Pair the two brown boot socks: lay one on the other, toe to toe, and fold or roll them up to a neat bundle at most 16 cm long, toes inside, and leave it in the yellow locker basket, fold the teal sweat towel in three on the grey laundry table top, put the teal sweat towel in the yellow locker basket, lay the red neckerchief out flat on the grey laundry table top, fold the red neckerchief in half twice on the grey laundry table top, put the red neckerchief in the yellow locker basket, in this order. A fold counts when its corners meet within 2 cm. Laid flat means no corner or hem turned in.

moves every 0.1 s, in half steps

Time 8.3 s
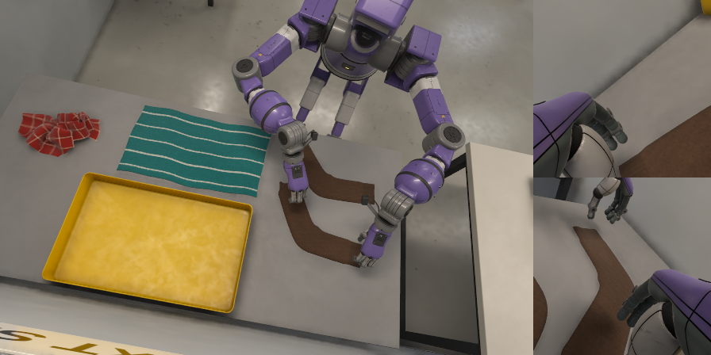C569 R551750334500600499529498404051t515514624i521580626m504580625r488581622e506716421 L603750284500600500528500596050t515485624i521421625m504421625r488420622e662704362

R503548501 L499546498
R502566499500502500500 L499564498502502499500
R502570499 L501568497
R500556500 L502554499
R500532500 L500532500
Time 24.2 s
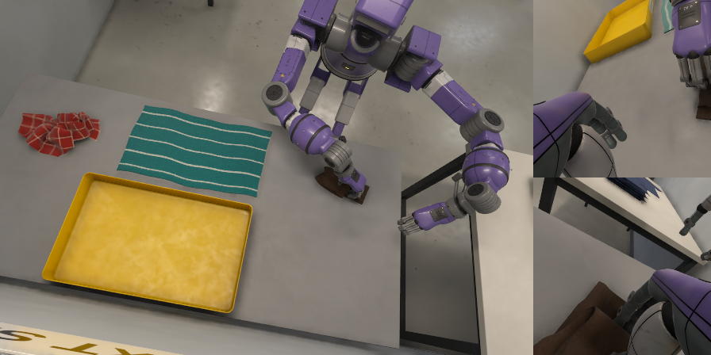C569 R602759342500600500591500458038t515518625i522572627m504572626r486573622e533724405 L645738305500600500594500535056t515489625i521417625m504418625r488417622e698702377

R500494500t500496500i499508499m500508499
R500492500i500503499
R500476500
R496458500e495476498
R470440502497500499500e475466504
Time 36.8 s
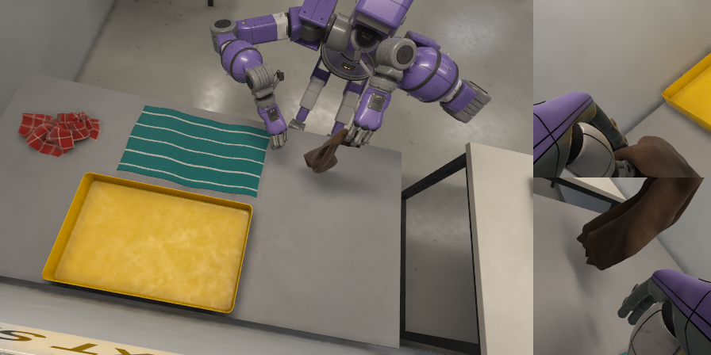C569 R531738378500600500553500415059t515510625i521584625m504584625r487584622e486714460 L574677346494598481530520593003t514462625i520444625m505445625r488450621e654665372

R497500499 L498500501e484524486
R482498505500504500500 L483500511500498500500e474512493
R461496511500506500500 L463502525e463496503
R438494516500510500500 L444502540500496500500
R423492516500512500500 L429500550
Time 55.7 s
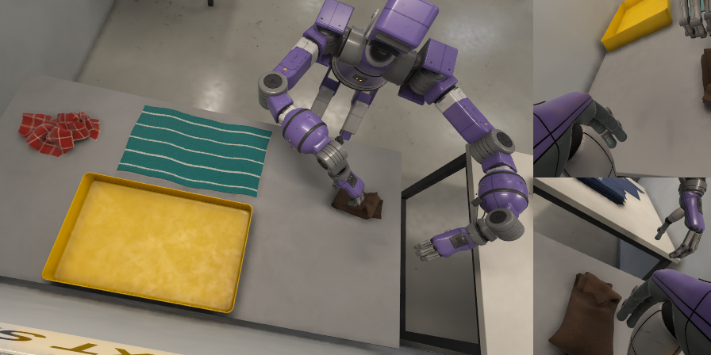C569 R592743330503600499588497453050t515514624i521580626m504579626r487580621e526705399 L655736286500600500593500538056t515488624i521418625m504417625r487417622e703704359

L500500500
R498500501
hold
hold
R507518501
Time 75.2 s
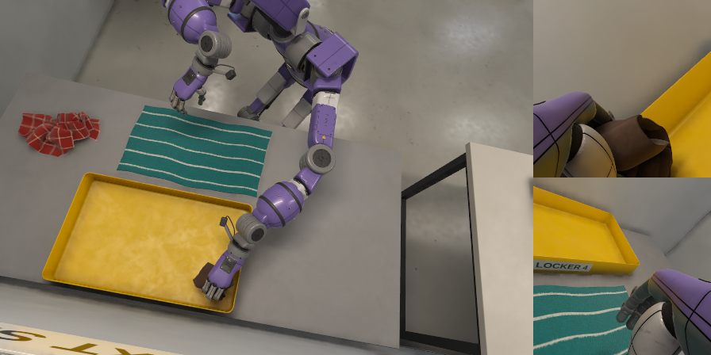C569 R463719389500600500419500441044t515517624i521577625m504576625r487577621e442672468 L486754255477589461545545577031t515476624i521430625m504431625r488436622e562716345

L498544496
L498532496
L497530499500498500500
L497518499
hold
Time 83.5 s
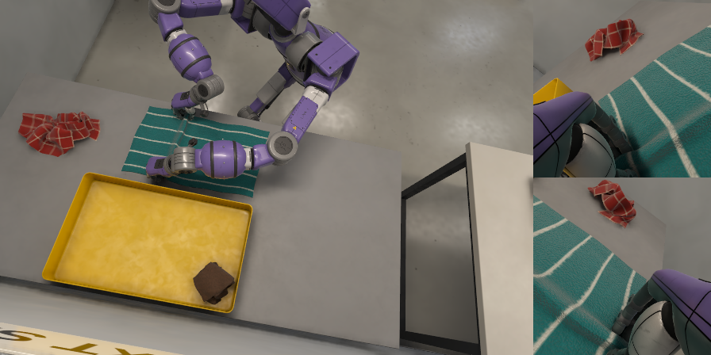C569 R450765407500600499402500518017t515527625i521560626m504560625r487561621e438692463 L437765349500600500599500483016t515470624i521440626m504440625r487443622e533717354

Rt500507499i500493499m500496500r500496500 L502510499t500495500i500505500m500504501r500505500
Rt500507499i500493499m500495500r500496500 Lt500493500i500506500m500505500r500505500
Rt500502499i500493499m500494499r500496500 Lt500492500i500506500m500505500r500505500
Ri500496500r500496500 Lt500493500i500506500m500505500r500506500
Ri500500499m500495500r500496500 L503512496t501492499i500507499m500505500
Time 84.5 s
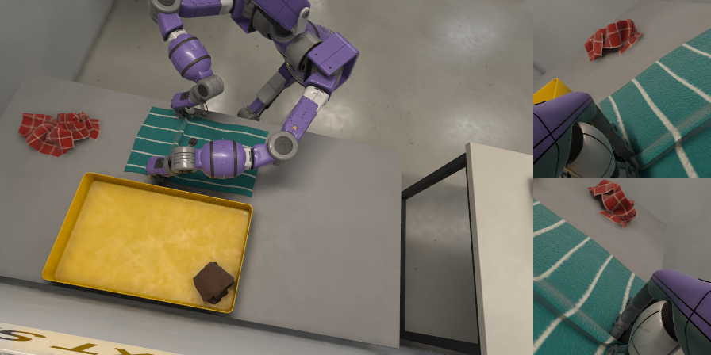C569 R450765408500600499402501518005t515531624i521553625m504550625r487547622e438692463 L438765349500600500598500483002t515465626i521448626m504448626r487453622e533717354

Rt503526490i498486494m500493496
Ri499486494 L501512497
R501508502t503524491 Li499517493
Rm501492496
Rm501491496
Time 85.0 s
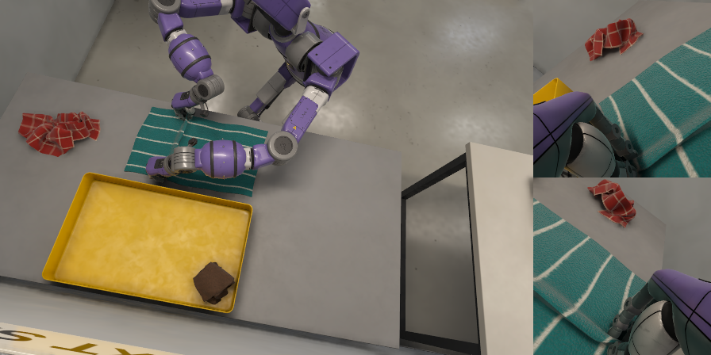C569 R450765408500600499402500518002t516534624i523550625m503551625r487547621e438692463 L438765349500600499599499483001t515465626i526451625m504448626r487453622e533717354

Ri496487495 Lt503468487
Rt502524491
Ri497486494
R500508500t503525491m502491496
R498500501i501485494 L501504497
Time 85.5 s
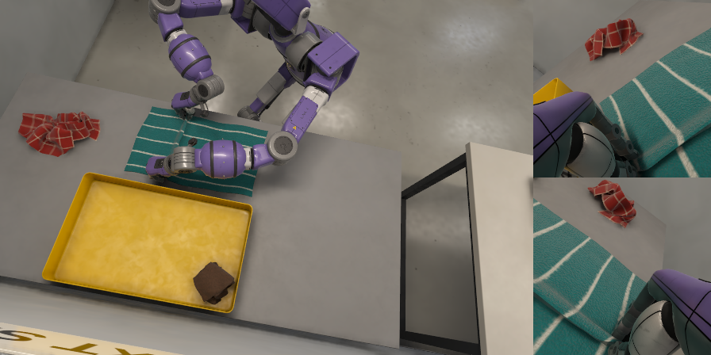C569 R450765407500600499402500518001t515534624i518551625m504550625r487547621e438692463 L438765349501600499599499483001t515465626i526451625m504448626r487453622e533717354

R498480501 L501484497
R498452501 L504454498500500500500
R496414500502498499500m500490495 L504416498499498503500
R492392502501492502500t502525490i502484493e507436528 L509392500500494504500
R483388502503486505500 L514386502503488505500i493514494
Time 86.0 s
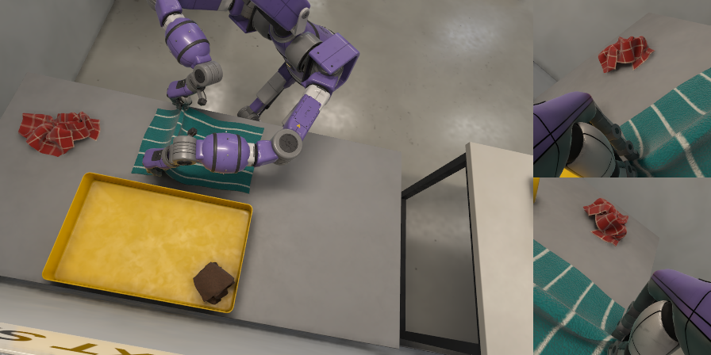C569 R449746408500600500401500514001t516534624i519551626m502549626r487547621e438683467 L439747349499600500599501486001t515465626i526451625m504447626r487453622e535710352

R474388502502480508500t503526490 L521388501501480506500e532442484
R462390501500474509500 L526390503500472509500
R459394503501468511500 L530394505501468511500m501510495
R456394502499464512500i499483493e504462561 L533394508501466511500
R453394499497462513500e505466563 L534392510499464512500
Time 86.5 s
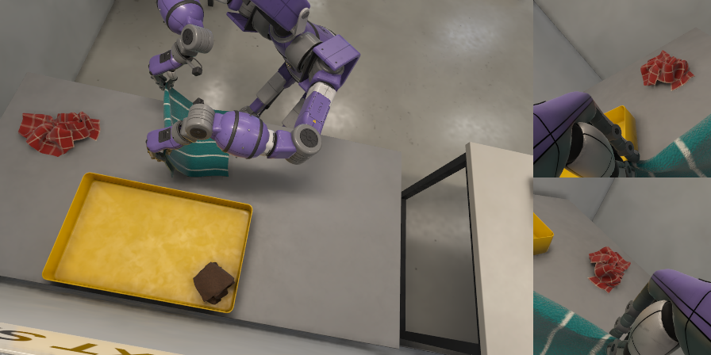C569 R439720408492600500401492490000t517535624i521552626m502548625r487547621e439670481 L445721350491600499599509510000t514465626i527452625m505447626r487453622e545696348

R452392498496460513500m503491496e498488557 L534392514498462514500
R453396495496460515500t500527489e489512546 L533396517496460515500
R449396492495458516500e488520538 L532394520496458513500
R452398489494458514500e487524527 L530396523495458512500
R453398488491458513500e487528513 L528398528493458513500
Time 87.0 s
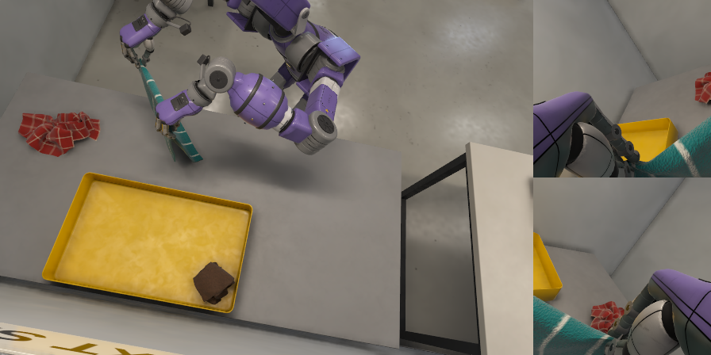C569 R425689406480597489415477452000t520534625i523550626m506548626r487547621e437671492 L454689355479597488585524548000t513464626i527452625m505447626r487453622e551681350

R457408486492462511500e491520509 L527406527492462511500
R466430490494470510500 L521426523493470508500
R478452493495480507500 L512452514496480504500
R491478496 L505480506498490501500
R496494497498498501500
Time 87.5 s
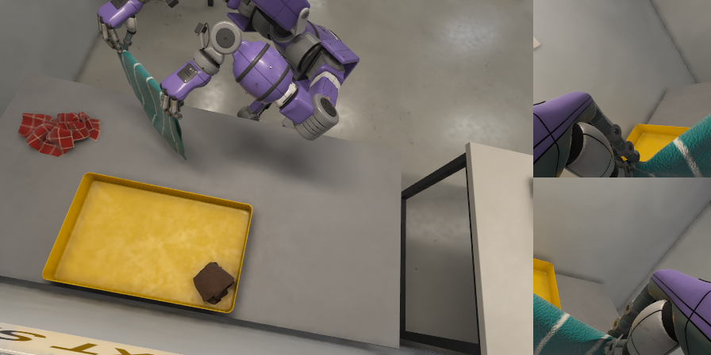C569 R418675403478595480428470438000t520534625i523551626m506548626r487547621e436673493 L458675359477595480572531562000t512464625i527452625m505447626r487453622e549671355

hold
hold
hold
B500499501
B501497503
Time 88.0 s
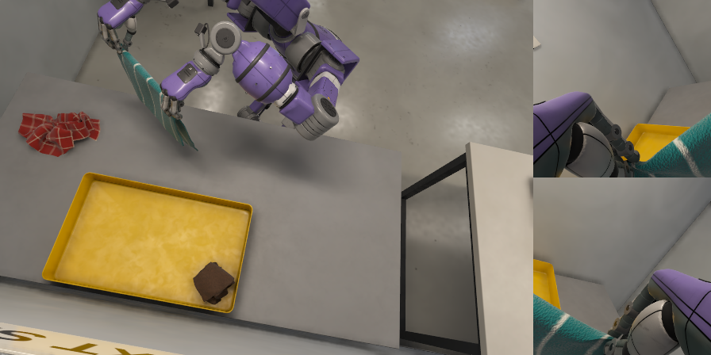C569 R418675403477595480428470438000t520534625i523551626m506548626r487547621e436673493 L458675358477595480572531562000t512464625i527452625m505447626r487453622e549670355

B502494506
B504490510
B505486513
R498502501 B506483516
B507480519
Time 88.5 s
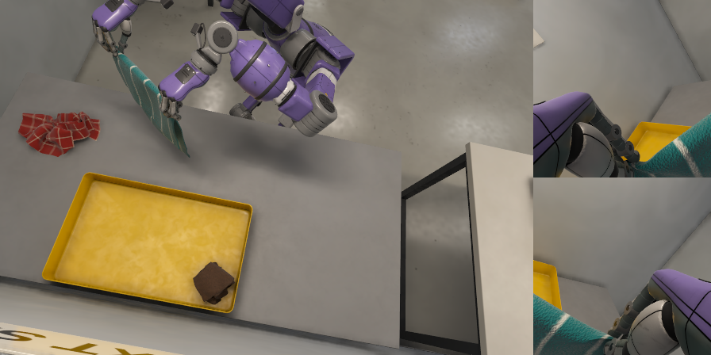C569 R415675400478595479431470434000t520534625i523551626m506548626r487547621e430673492 L457675357478595479569531566000t512464625i527452625m505447626r487453622e548671358

B508477522
B509475524
B510472527
B511470529
B511468531
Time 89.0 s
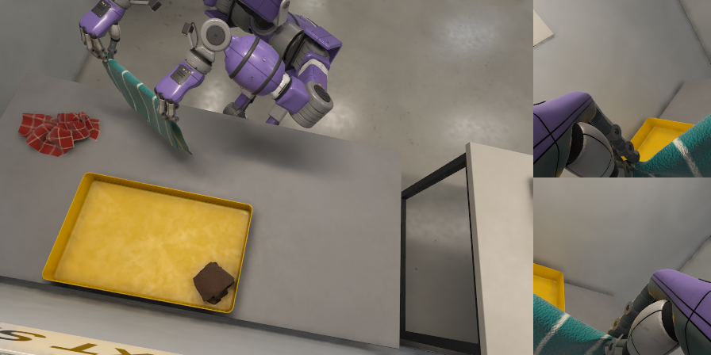C569 R409675394480595477437470428000t520534625i523551626m506548626r487547621e416673487 L455675356480595477562531572000t512464625i527452625m505447626r487453622e546671365

B512466533
B513464535
B514462536
B514462536
B514462537
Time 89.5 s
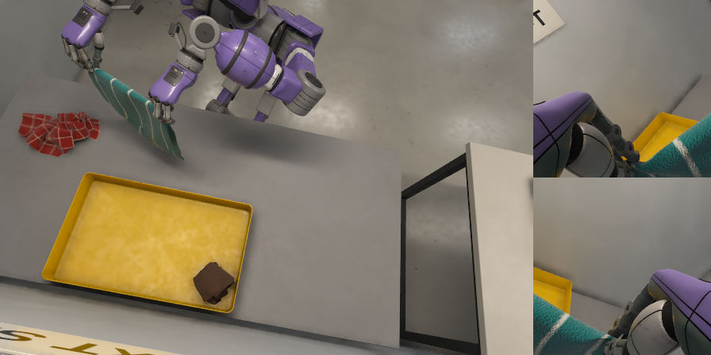C569 R403675386483595475446470421000t521534625i523551626m506548626r487547621e397673478 L453675353483595474553531579000t512464625i526453625m505447626r487453622e541671373

B515461538
B515461537
B515460538
B514461538
B514462538
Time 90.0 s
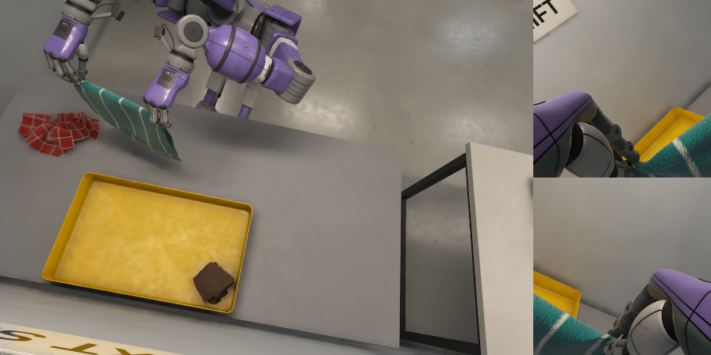C569 R396675374487595473459470414000t521534625i523551626m506547626r487547621e378673465 L450675349487595472541531586000t512464625i526453625m505447626r487453622e536671382

B514463536
B513464535
B513465533
B512467532
B511469530
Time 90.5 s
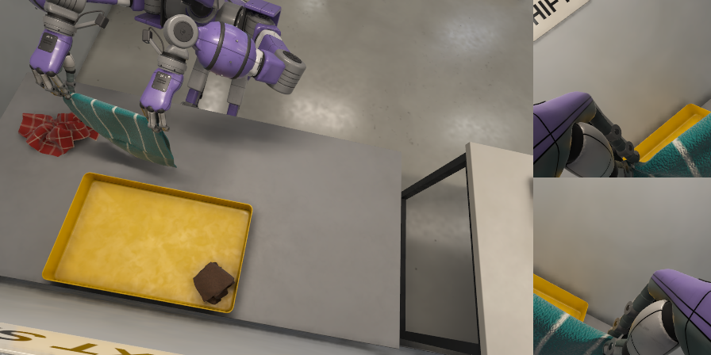C569 R392675364491595471470470409000t521534625i523551626m506547626r487547621e362673452 L449675346491595471529531591000t512463625i526453625m505447626r487453622e529671390

B510471528
B510473526
B509476523
B507479520
B506482517
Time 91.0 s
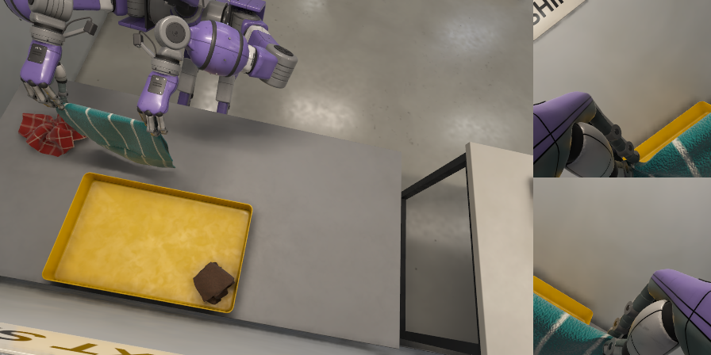C569 R390675356494595471478470407000t521534625i523551626m506547626r487547621e352673441 L448676344494595470522531593000t511463625i526453625m505447626r487453622e524671394

B505485514
B504488511
B503492508
B502495505
hold
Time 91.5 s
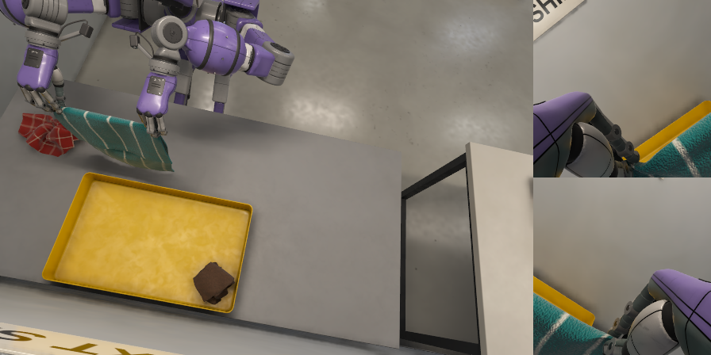C569 R389675354494595470481470406000t521534625i523551626m506547626r487547621e348674436 L448675343495595470518531593000t511463625i526453625m505447626r487453622e522671396

hold
hold
hold
hold
hold
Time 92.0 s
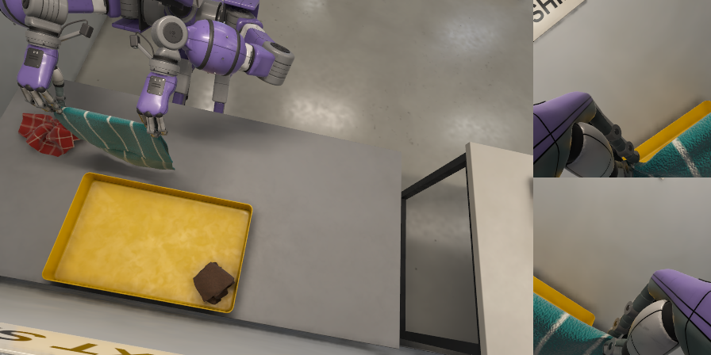C569 R389675354494595470481470407000t521534625i523551626m506547626r487547621e348674436 L448675343495595470519531593000t511463625i526453625m505447626r487453622e522671396

R509514513506500499500 L509514513506500499500
R519530529513498498500 L520530530513498498500
R528550546521496496500 L527550549521498496500
R529566562527496495500 L530564563527498495500
R524578569531496495500 L526576570530500494500
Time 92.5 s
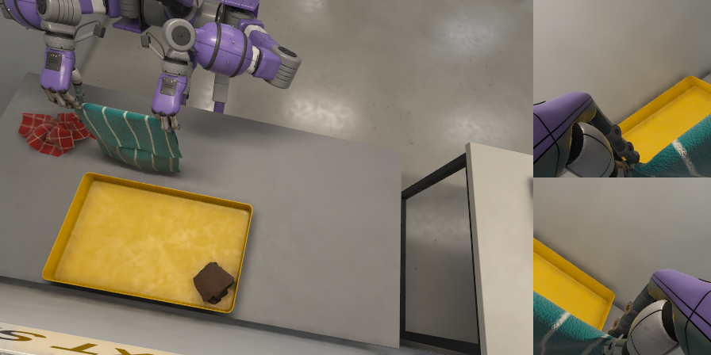C569 R395687365498599486483486402000t521534625i523551626m506546625r487547621e346676437 L454688355497599486518515597000t511463625i526453625m505447626r487453622e527674396

R519582573531496495500e480520514 L519582573533502494500e529522503
R515584573531496495500e478520518 L516582575533504494500
R515586578533496494500 L515584578532504493500
R514584576533496494500 L514584576532504493500
R513584574533496494500 L513586574532504493500
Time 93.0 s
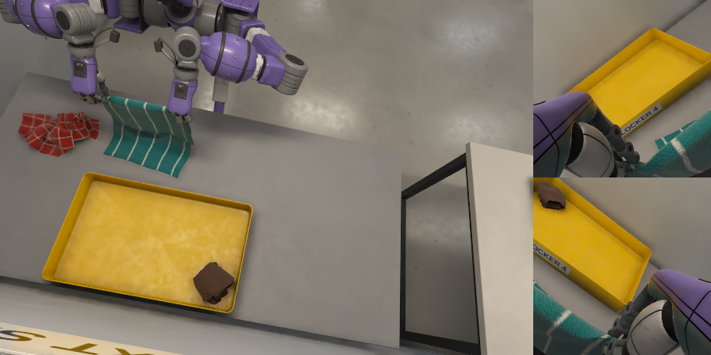C569 R400710386502599514487514402000t521534625i523550626m506546625r487547621e341682440 L458710376503599513521486597000t511464625i526454624m505447626r487453622e534681397

R511586575534496496500 L513586574532504493500
R512582572532496497500 L511582571532504493500
R509566558525496496500e489520510 L508564556526504494500
R506546539519498497500 L506544539518504495500
R504524521 L505524522
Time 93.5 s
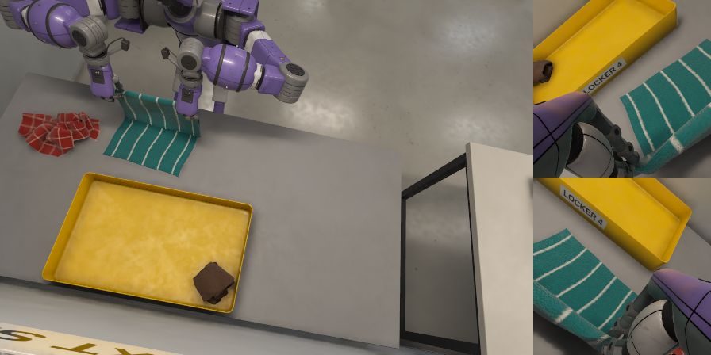C569 R402727402504594535490535407000t521534625i523550626m506546625r487547621e338689443 L461726392509594534522465591000t511464625i526454624m505447626r487453622e536689396

R501508506
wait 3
L500500500
hold
hold
R495502491494500501500 L495504491494498501500
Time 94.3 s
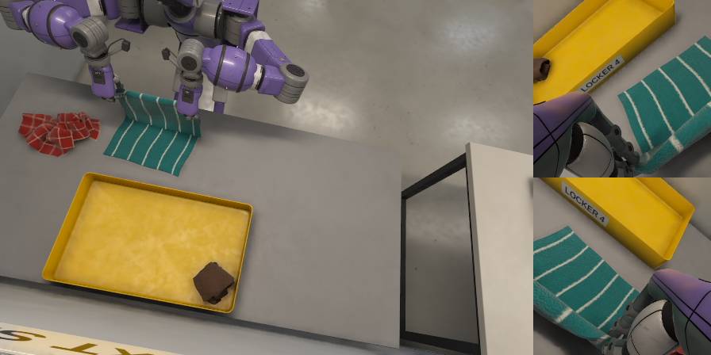C569 R403727402504593536490536407000t521534625i523550626m506546625r487547621e338689443 L461727392509594534522465591000t511464625i526454624m505447626r487453622e537690396

R488508477483502502500 L489508474484496504500
R478520453471506504500 L480518452472494507500e496504497
R469532430458508506500 L472532431460492509500e492512493
R466546419456508506500 L467546418455492509500e487524487
R466558414462504504500e494520510 L466558414462494508500e483536484
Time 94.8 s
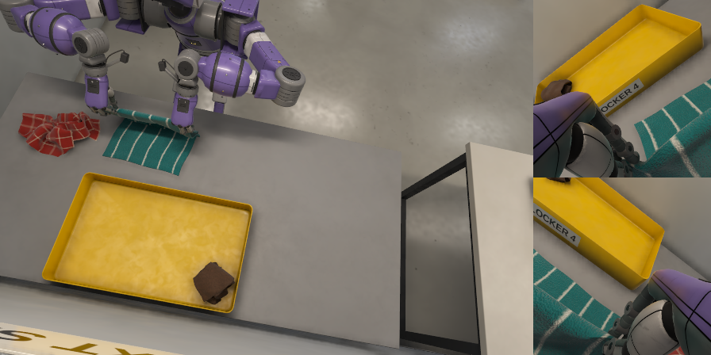C569 R396734387501600509484509402000t521534625i523550626m506546625r487547621e335695445 L455734377502600508518491598000t511463625i526454624m505447626r487454622e534692394

R467570418469502505500e494542505 L467572418470498506500e483546484
R470580423475500504500 L472582422475500504500e481552485
R478584435481500503500 L478584435479500504500e483552488
R486572451483500502500 L486574451484500504500e490544494
R493558468487500502500 L493560468488500504500
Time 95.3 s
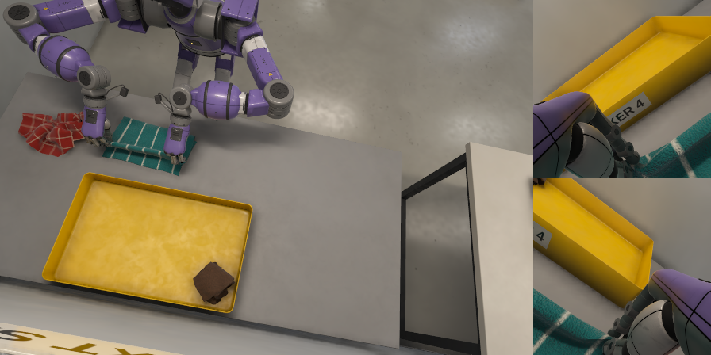C569 R390753368498599489483488402000t521534625i523551626m506546625r487547621e334706445 L448753358498599488517512598000t511463625i526454624m505447626r487454622e529704390

R495542480492500502500 L496542479492500502500
R495534487494500501500 L497532486494500501500
R496528488 L498528487
R498520492497500499500 L500522491496500502500
R500508496 L501512497498500501500t507470488
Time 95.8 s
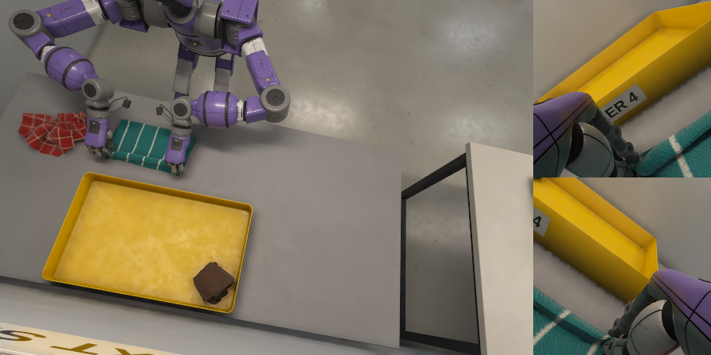C569 R389762364497599484484484403000t521534625i523551626m506546625r487547621e335711444 L447762354497599484517517597000t511463625i526454624m505447626r487454622e529710390

hold
hold
L502502499
R500500500t496522492i497488495m499497497r500503501 L502500499t506476490i494508496m499507496r500496500
R500496500t495506497i499504499m499510500r499514502 L500498500t505494497i496494501m499494499r499485501
R500494500t494488500i499520501m498522502r499523501 L500496500t504515500i497477502m499484499r499476501
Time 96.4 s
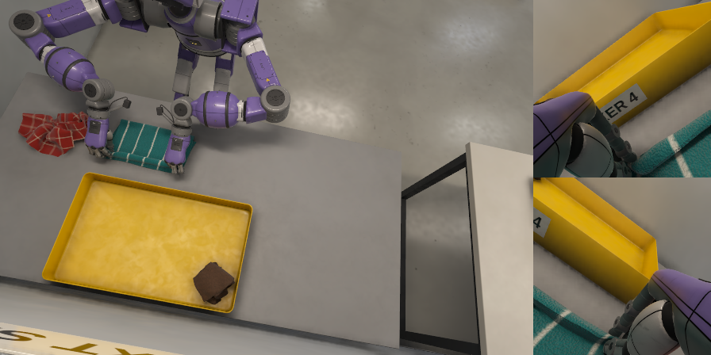C569 R389762364498599484484483403003t520535624i522554626m505552625r487555623e335711444 L447762354497599483517517597002t510462624i523448626m504442626r487444622e529710390

R499494498t494482500i500523500m499523501r500524499 L502496499t506520500i499475501m500479500r500476500
R500494500t496480500i498518499m499516499r501516499 L502494499t504523500i498478499m500484499r501485499
R500494500t499490500i499510499m500511499r501509499 L500494500t501511499r501492499
R500494500t500497500i499504499 L498494501i499495499
R500492500m500504500 L498490501i500499500m500499500
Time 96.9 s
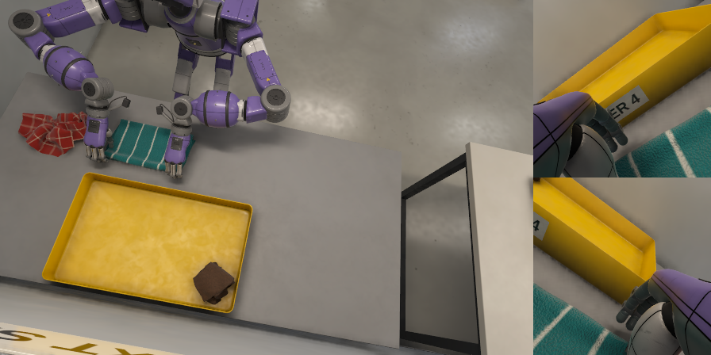C569 R389760364498599484484483403045t515516624i521577625m504576625r487577622e335710444 L447760354497599483517517597045t515484624i521423625m504424625r488423622e529709390

R500476500t500501500 L500476500t499499500
R501458506 L501458506e507472501
R511448535506494499500 L502448535506506499500e506464504
R520448566513490498500 L505448567514512497500e515462508
R526466588517486498500 L506466591518514495500e517474507
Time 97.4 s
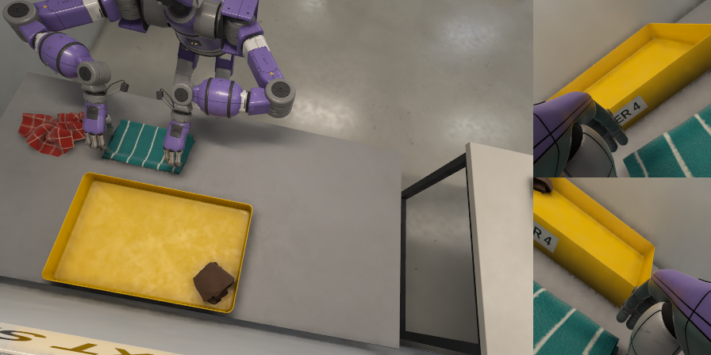C569 R392749374499599489488489401044t515517624i521577625m504577625r487577622e333705447 L448749364497599489522511597044t515483624i521423626m504423625r488423622e531703391

R527484594520486499500 L507484597518516495500e510484506
R522496579518488500500 L506496582515514495500e506488504
R517498556513490500500 L505498558513510495500
R508500529 L502500530
R503502510
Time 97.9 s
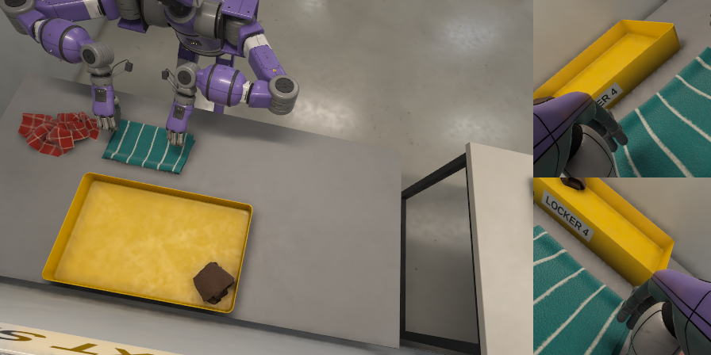C569 R396748389500600499497499400044t515517624i521577625m504577625r487577622e331703452 L449748380500600500531500595044t515483624i521423626m504423625r488423622e532700392

hold
hold
R495504478502504499500t500503500i500498500m500497500r500497500 L497502477502496499500t500498500i500503500m500502500r500503500
R489506452503506501500t500505500i500495500m500495500r500495500e510494475 L497506450502492499500t500495500i500505500m500504500r500505500
R483510421504510500500r500495500 L494512418504488500500i500505500r500505500
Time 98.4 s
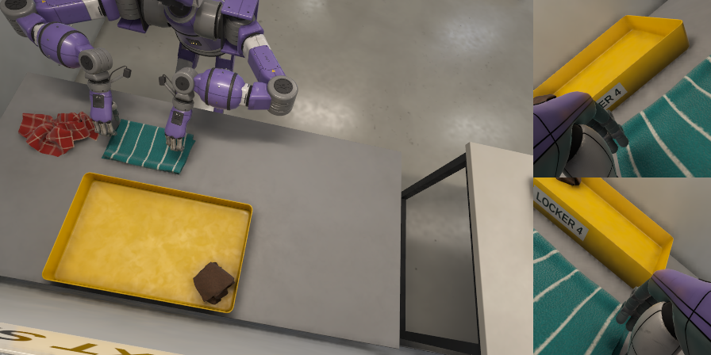C569 R395749383500600501493501400038t515520624i521574625m504573625r487574622e332702450 L449749373501600501527499596038t515480624i521427626m504426625r488427622e532700391

R482516402506514499500t500504500i500496500m500495500r500495500 L492516396506486499500t500496500i500505500m500504500r500504500
R480532403506516499500t500501500i500499500m500499500 L493530398504486500500t500501500i500501500m500499500e477512489
R481544418504514500500t500509498i500495499m500498499 L494544413503488501500t501495499i500504499m500501500
R490548454t500499500i501500500m499500500 L497550450500492500500t500499500i500501500m500502500
R496548484t500506499i500496500m500497500 L498548483t500497500i500503500m500501500
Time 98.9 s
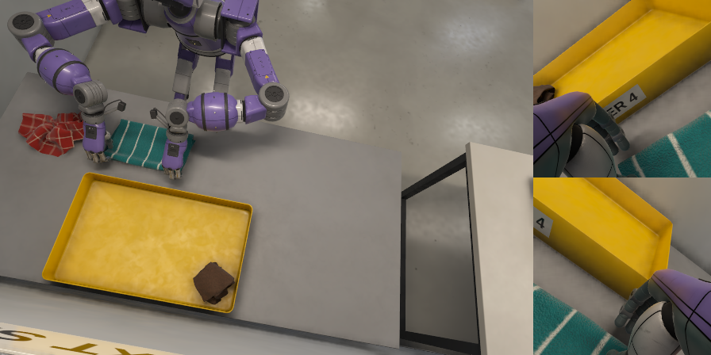C569 R391759363501600506483506402029t515525624i521570625m504570625r488570622e339706437 L447759353501600506517494598031t515476624i521431625m504429625r488430622e526705389

R500538500t500498501i500500501m500499501e500512500 L500536500t501490499i500506499m500503500
R501528502t500504500i500498500m500499500 L500526500t500499500i500501500m501500500
R500514500t500497501i500501500m500501500 L500514500500500500500t500502500i500497500m500501500
R500506500 Lt499505501
Lt500504501
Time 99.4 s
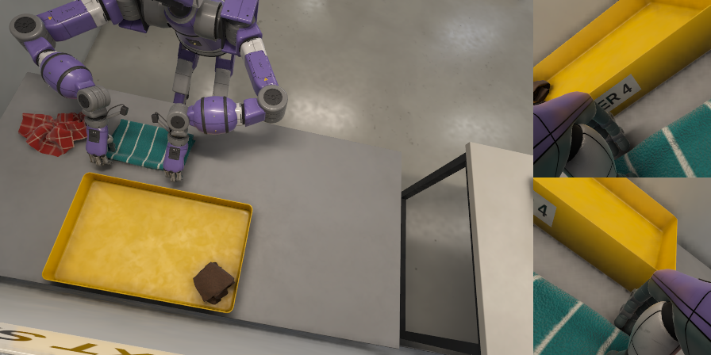C569 R391763363501600505483505402029t515525624i521569625m504569625r488570622e339708437 L447763353501600505517495598029t515475624i521431625m504430625r488430622e526708389

Rt500497500 Lt500503501
hold
Rt500503500i500497500m500496500r500496500 Lt500497500i500503500m500503500r500504500
Rt500504500i500496500m500495500r500495500 Lt500495500i500504500m500504500r500505500
Rt500504500i500496500m500495500r500495500 Lt500495500i500504500m500504500r500505500
Rt500504500i500495500m500495500r500495500 Lt500495500i500504500m500504500r500505500
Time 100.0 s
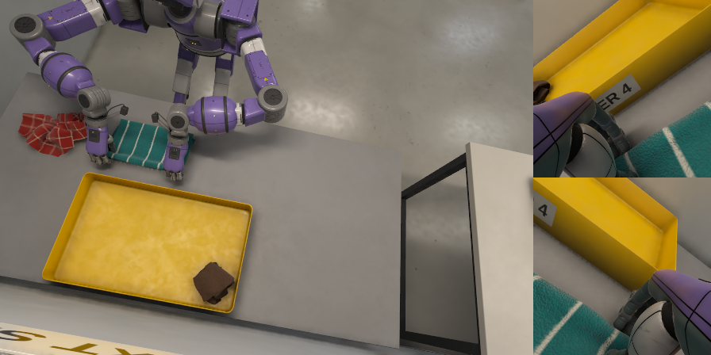C569 R391763363501600505483505402022t515528624i521565625m504564625r488565622e339708437 L447763353501600505517495598022t515472625i521435625m504434625r488435622e526708389

Rt500504500i500495500m500495500r500495500 Lt500495500i500504500m500504500r500505500
Rt500504500i500495500m500495500r500495500 Li500504500m500504500r500505500
Rt500504500i500495500m500495500r500495500 Lt500495500i500504500m500504500r500505500
Rt500505500i500495500m500495500r500495500 Lt500495500i500504500m500504500r500505500
Rt500505500i500495500m500495500r500495500 Lt500495499i500504500m500504500r500505500
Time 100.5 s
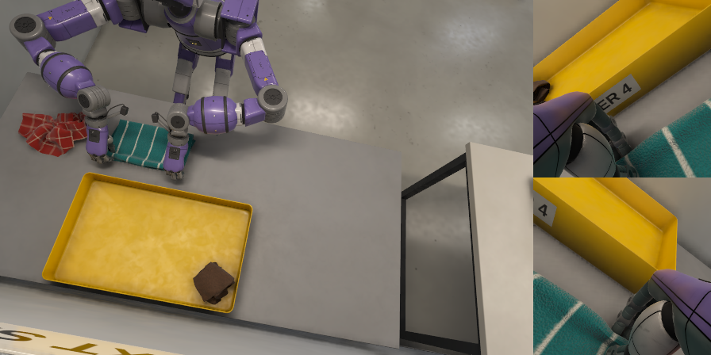C569 R391763363501600505483505402012t516531625i521559626m504558626r487557622e339708437 L447763353501600505517495598011t515466625i521440625m504440625r488442622e526708389

Rt499506500i500494500m500494500r500495500 Lt500494499i500505500m500504500r500505500
Ri500493499m500493499r500495500 Lt500494500i500505500m500505500r500505500
Rt499502499i500492499m500492499r500495500 Lt500495500i500506500m500505500r500506500
Ri500493499m500493499r500495500 Lt500493499i500507499m500505500r500506500
Ri500493498m500494499r500496500 Lt500495499i500509499m500506500
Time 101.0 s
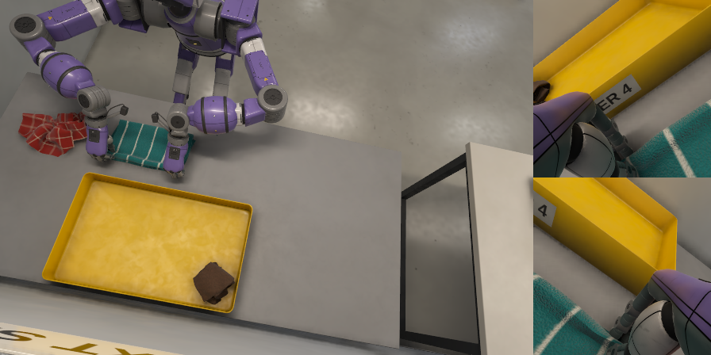C569 R391763363501600505483505402005t515531625i521551626m504550627r487549622e339708437 L447763353501600505517495598004t515464626i521444627m504446626r487451622e526708389

Rt500513497m501497498 Lt500496499i500505499m500506500
Rt501523493i499491496m501496496 Lm500507500
Rt503531489i498486494m501493495 Lt501487496i499509497m501503498
Lt502477492i499514495m501505496
Ri498485493 Lt503469488i498519493m501507495
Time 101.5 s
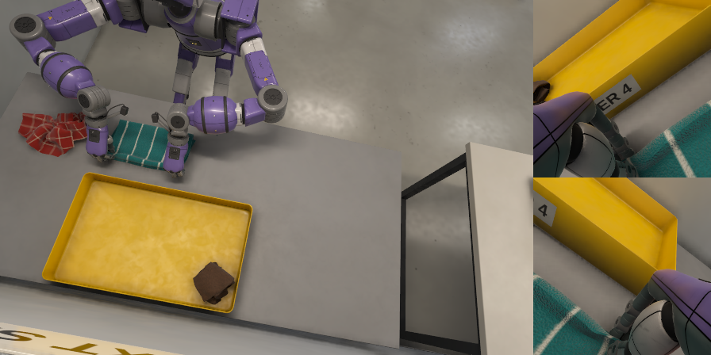C569 R391763363501600505483505402002t515534625i521552626m504552626r487547622e339708437 L447763353501600505517495598001t515463625i522445627m504449626r488453622e526708389

Lt503470488i498519492
Rt503528489m501490495
hold
hold
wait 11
R500480504502500499500 L501482506502500499500
